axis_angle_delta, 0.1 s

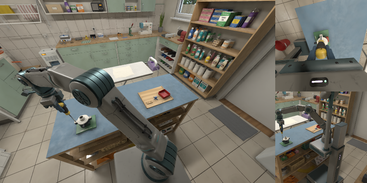R 453 458 251, -1 -1 -100, 100 -1 -1, 31. Base. Head -18 44. Camera 1 125 707, 68 -22 -70, -30 -95 0

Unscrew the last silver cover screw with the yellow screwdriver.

position: 0.0 -0.1 -0.4; rotation: 0.01 0.00 1.00 30.0; gripper: 2.1
base: 0.0 0.0 0.0
